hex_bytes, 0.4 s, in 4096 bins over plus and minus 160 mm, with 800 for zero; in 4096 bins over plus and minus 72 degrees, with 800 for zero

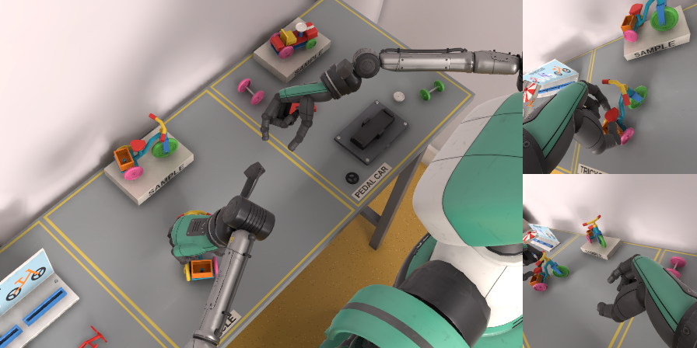R 108 1193 792, -30 62 -72, -91 5 42, 25, tips 15 19 125, 15 74 125, 7 44 74, -10 40 66, -21 39 60. L -39 1211 559, 8 100 -2, 96 -8 -26, 12, tips 17 -27 107, 18 -64 109, 7 -45 63, -11 -43 56, -22 -42 51. Base. Camera 1277, 5 86 51, 100 -6 0

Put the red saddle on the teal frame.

800800800800800800BD8800800800800800800800800800800800800800800800800800800800800800DEB80E84C8287F8792831800800800800800800800800800800800800
